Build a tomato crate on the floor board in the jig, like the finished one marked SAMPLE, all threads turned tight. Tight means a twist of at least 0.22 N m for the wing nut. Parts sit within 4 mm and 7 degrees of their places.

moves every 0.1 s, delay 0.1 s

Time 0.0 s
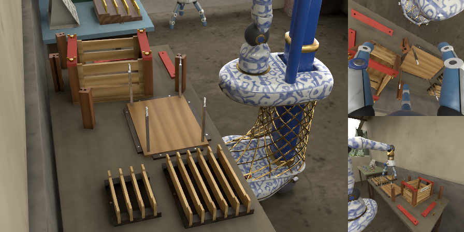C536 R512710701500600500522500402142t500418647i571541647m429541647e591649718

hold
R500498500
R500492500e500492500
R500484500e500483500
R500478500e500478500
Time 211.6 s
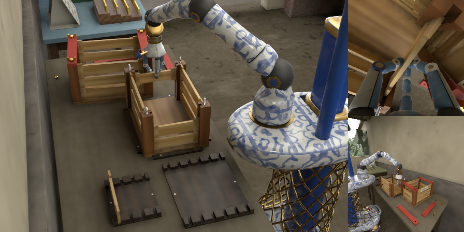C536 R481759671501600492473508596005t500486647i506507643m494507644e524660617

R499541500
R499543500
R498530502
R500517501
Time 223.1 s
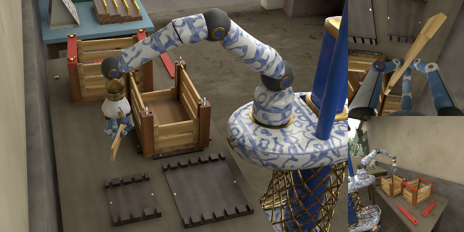C536 R454737550499600500401499516005t500487647i506507644m494507644e530648561

R513476561500519499500
R514486563500520499500
R514493565501522499500
R514498566501523499500
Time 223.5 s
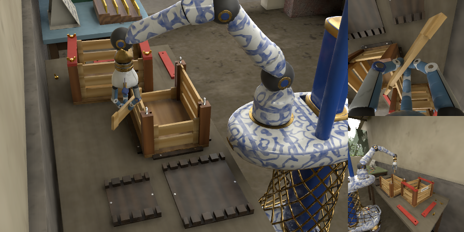C536 R460729576499600500410499545005t500487647i506507644m494507644e537639571

R513499566500522499500
R514499566500521499500
R514500565501520499500
R514500565501518500500
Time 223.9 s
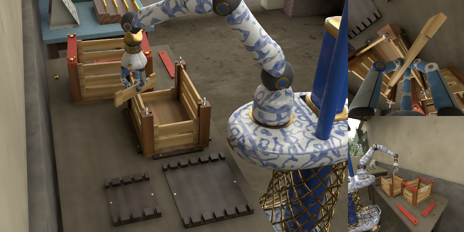C536 R466728605500600500430501571005t500487647i506507644m494507644e538637580

R513499566501516500500
R514499566500515500500
R514500565500515500500
R514500565501514500500
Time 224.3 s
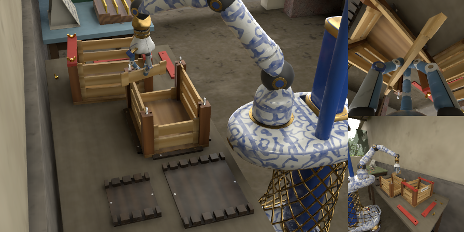C536 R472728633501600499449501586005t500487647i506507644m494507644e537638590

R514500564501513500500
R513500562501512500500
R512499557501511500500
R509499543500508500500
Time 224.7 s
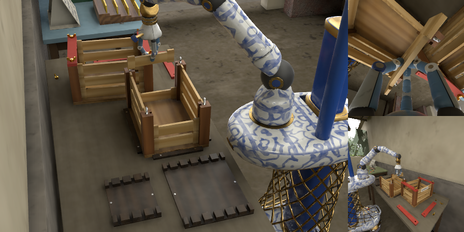C536 R478728660501600500467501594005t500487647i506507644m494507644e533644602

R506500528500505500500
R503500514
hold
R500500499501500501500
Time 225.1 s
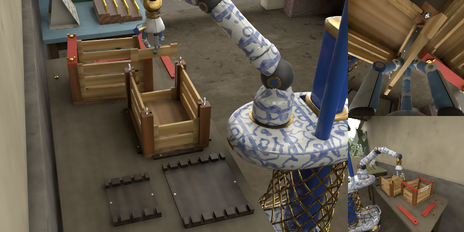C536 R480728671501600499473501596005t500487647i506507644m494507644e531648610

R500500499
hold
hold
R500504500499500496500
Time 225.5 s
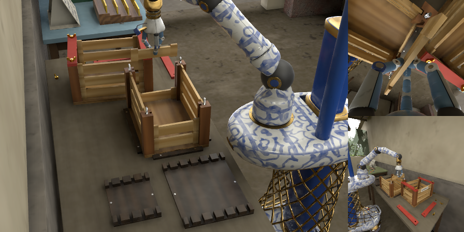C536 R480728671500600500473500596005t500487647i506507644m494507644e532648610

R499510500497500493500
R498513501496500492500
R500513500497500492500
R501510500498500495500
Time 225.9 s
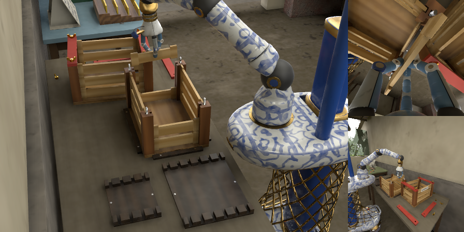C536 R480732671510599496473507596005t500487647i506507644m494507644e528653613

R500508499
R501506499500499500500
R501505498500498500500
R500504499
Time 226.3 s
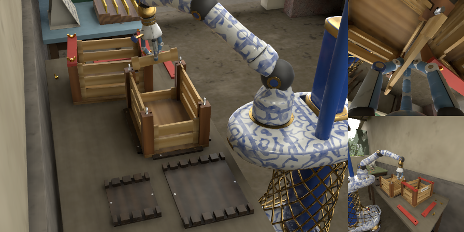C536 R481736671513599495472508596005t500487647i506507644m494507644e525657614

R499504500500499499500
R498504501
R497504501500500501500
R499504501499500504500
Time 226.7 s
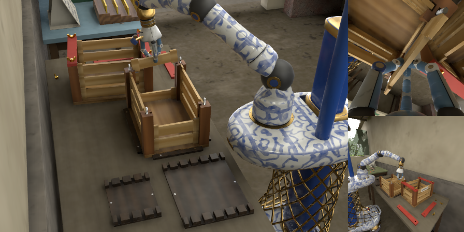C536 R480738671514599495471509595005t500487647i506507644m494507644e525658614

R500504500499500505500
R500503499499501504500
R500503498499502504500
R500504498499502504500
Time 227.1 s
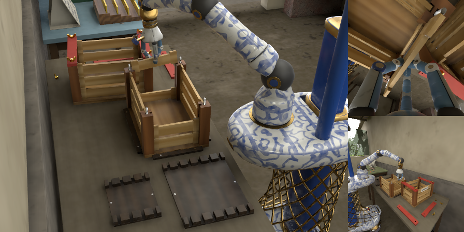C536 R480739671508599494472508596005t500487647i506507643m494507644e526656615

R500504498499502503500
R499504500499500503500
R499505501
R499504501499499502500
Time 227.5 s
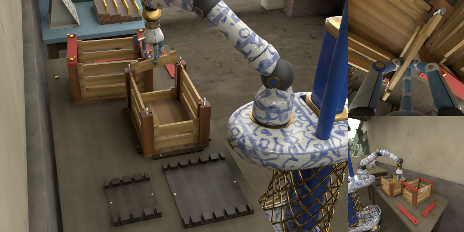C536 R480741670503600492472508596005t500487647i506507643m494507644e528654615

hold
Rm509492494
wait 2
R498498500
R498496500
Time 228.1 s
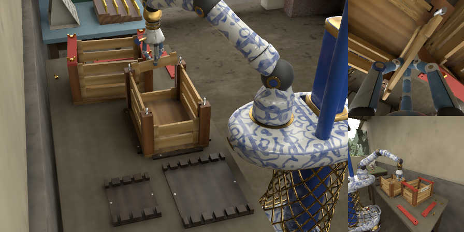C536 R480741670502600492472509596005t500487647i506507643m494507644e528654615

R498495500
R499495500
R499495500
R499495500
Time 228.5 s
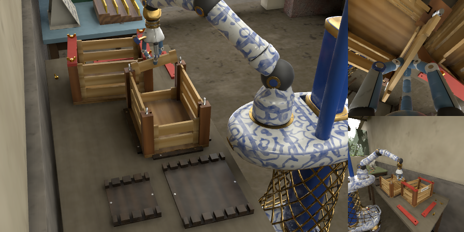C536 R480740671502600492472509596005t500487647i506507643m494507644e528654615

R500496500
hold
hold
hold
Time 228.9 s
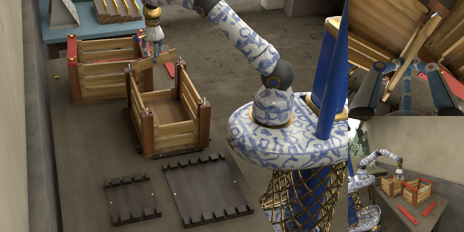C536 R480738670502600492472508596005t500487647i506507643m494507644e528654615

R500493500
R500486500
R500483499
R500485500
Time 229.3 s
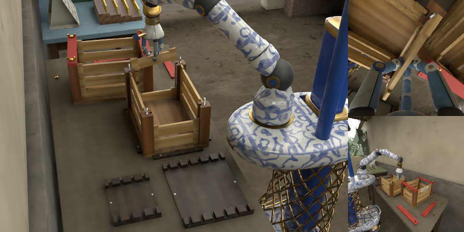C536 R480736671502600492472508596005t500487647i506507643m494507644e529653615

R500491500
hold
R500499500
hold
hold
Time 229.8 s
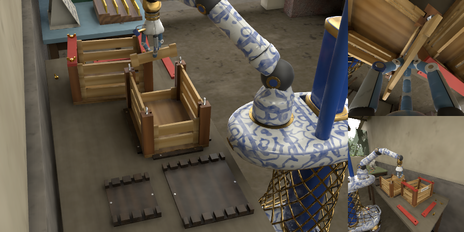C536 R480731671502600492472508596005t500487647i506507643m494507644e530652615

hold
R502504500499500501500
R504507501499500502500
R504508501499500502500
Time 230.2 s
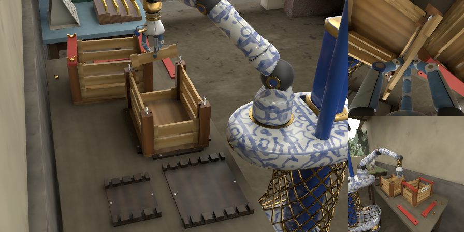C536 R480733670501600491472509596005t500487647i506507643m494507644e530652615

R502507500
R501506500
R501505499500499500500
R500504499
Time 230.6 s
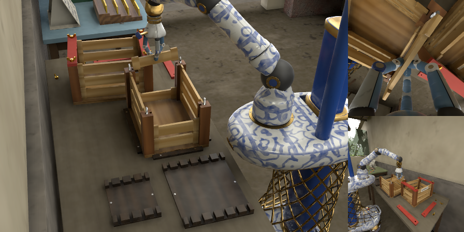C536 R481736671500600490471509595005t500487647i506507643m494507644e530652615

R499503499501499499500
R498504500500499500500
R497505501500500502500
R498505502499500503500
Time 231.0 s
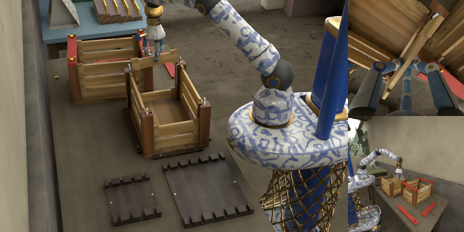C536 R480738670500600490470509595005t500487647i506507643m494507644e530652615

R500504501499500504500
R500503499499501504500
R500502498499502504500
R501503498499502504500
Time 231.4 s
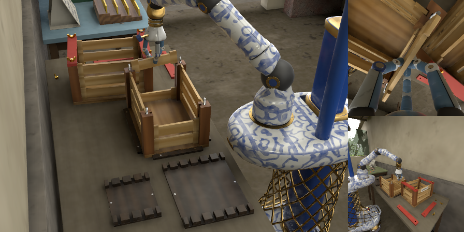C536 R480739671494599489471509595005t500487647i506507643m494507644e531652616

R500503499499502504500
R499503499499500503500
R498503501499498502500
R498502501
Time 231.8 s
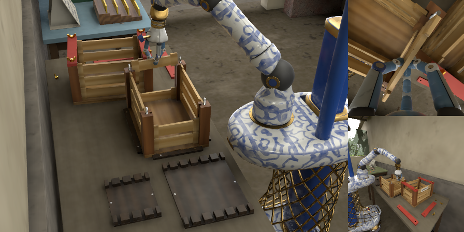C536 R480741670490599488471509595005t500487647i505507643m494507644e533650617

R498501500500500501500
hold
hold
R500500500
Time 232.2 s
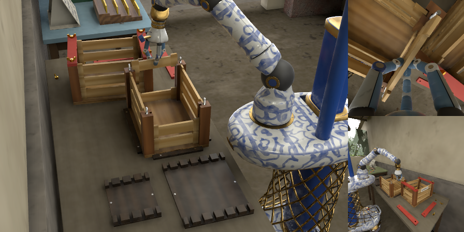C536 R480741671489599488471509595005t500487647i505507643m494507644e533650617

R502500500
R502501500
R501504500
R500512500
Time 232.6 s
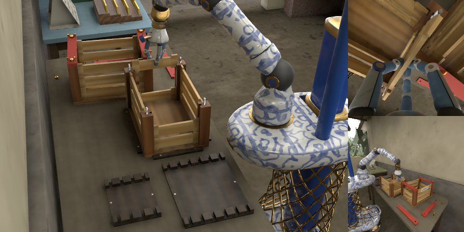C536 R481741671488599488471508595005t500487647i506507643m494507644e533650617

R500523500
R500535500
R500542500e487518506
R500540500
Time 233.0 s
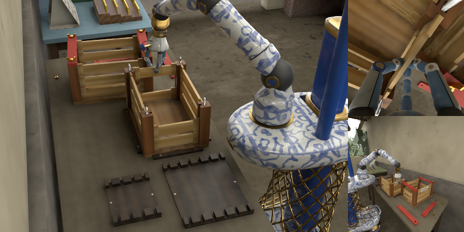C536 R481753671489599487471509595005t500487647i506507643m494507644e531653619

R500533500
R500523500
R500514500
R500506500
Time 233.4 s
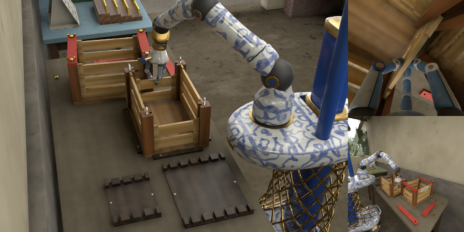C536 R481766671489599487471509595005t500487647i506507643m494507644e527660621

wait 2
Rt500510495i494493496m507494496
Rt500504499i498498499m502498499
Rt500499500i501500500m499500500
Rt500499500i501501500m499501500
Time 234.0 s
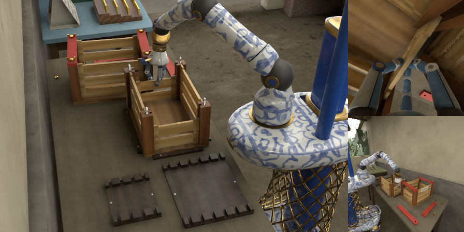C536 R481767671489599488471508595007t500486648i506507644m494507644e527661622

Rt500499499i501501499m498501499
Rt500498500i502501500m498501500
Rt500494499i506502500m494502500
Rt500492499i510503502m491503502
Rt500495499i509502502m491502502
